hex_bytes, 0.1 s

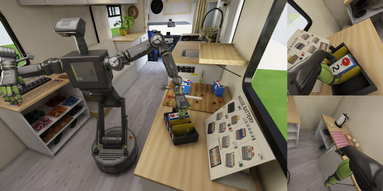R -662 344 573, -1 100 0, 33 0 -94, 96, tips 15 -12 123, 21 106 124, 4 106 125, -13 107 122, -28 104 102. L 195 604 645, 1 100 0, -17 0 99, 42, tips 15 -19 124, 24 -75 126, 6 -76 125, -10 -43 56, -22 -42 51. Base. Camera 726, -4 56 83, 100 7 0

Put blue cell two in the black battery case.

8008008008008008000008008008008008008008008008008008008008008008008047FE816800800800B667ED8EE85980C782826806788830800800800800800800800800800
